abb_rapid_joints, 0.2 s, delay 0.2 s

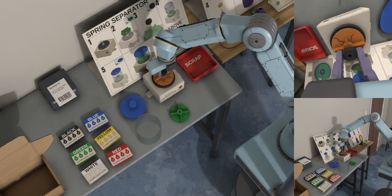R joints -8 39 33 87 -43 71 -148, 553 268 896, 0 1 -100, 8 100 1, 26. Torso joints 411. Camera -221 815 2521, 39 -23 -89, -57 -82 -4
MoveAbsJ [-7.6,39.3,33.5,87.3,-42.7,70.6,-148.5], vmax, fine, tool0;
g_MoveTo 26.5;
Set_torso [411.2];

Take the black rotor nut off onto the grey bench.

MoveAbsJ [-7.0,37.2,33.7,88.4,-41.8,71.5,-147.7], vmax, fine, tool0;
g_MoveTo 16.9;
